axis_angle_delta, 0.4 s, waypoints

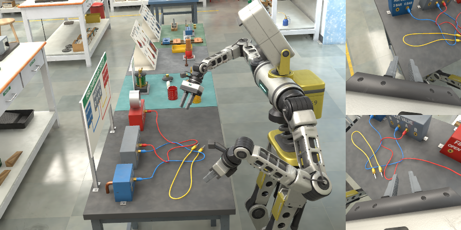R 409 -314 156, 49 41 -77, 64 -77 0, 28. L 409 311 165, 49 -41 -77, -65 -76 -1, 28. Base. Camera 648 1577 1088, -8 -89 -46, -99 12 -6

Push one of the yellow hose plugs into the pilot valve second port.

right position: 0.0 0.0 0.0
left position: 0.0 0.0 0.0; rotation: -0.24 -0.85 0.47 0.1
base: 0.0 0.0 -13.7
